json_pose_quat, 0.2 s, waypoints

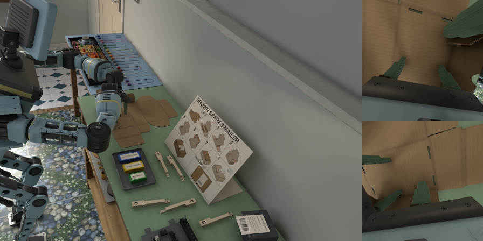R 544 -91 37, 16 9 -98, -1 -100 -9, 0. L 579 -8 16, 0 -21 -98, -100 1 0, 83. Base. Camera 173 -1268 1017, 44 66 -61, 88 -45 14
{"right": {"position": [0.544, -0.091, 0.037], "rotation": [0.044, -0.996, 0.006, -0.080], "gripper": 0.000}, "left": {"position": [0.579, -0.008, 0.016], "rotation": [0.077, 0.699, -0.707, 0.075], "gripper": 0.083}, "base": [0.000, 0.000, 0.000]}

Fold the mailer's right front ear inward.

{"right": {"position": [0.571, -0.111, 0.057], "rotation": [0.041, -0.996, 0.009, -0.083]}, "left": {"position": [0.579, -0.008, -0.003], "rotation": [0.084, 0.700, -0.706, 0.067], "gripper": 0.084}}
